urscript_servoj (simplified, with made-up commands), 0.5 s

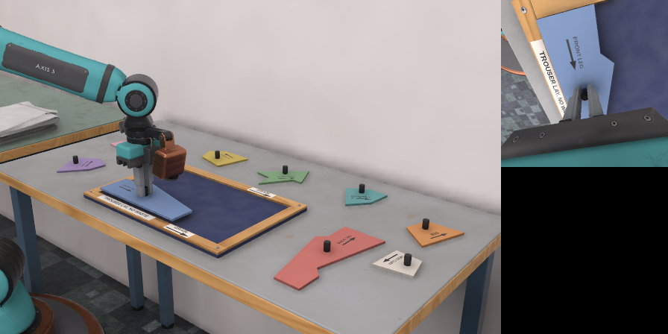R joints 56 -19 130 0 69 45, 275 -317 40, 0 0 -100, 98 -18 0, 13. Camera -720 -1169 586, 81 46 -36, 50 -87 0
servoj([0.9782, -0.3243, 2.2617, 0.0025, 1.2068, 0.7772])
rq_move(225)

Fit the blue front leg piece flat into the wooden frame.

servoj([0.9787, -0.3255, 2.2821, 0.0026, 1.1873, 0.7764])
rq_move(255)
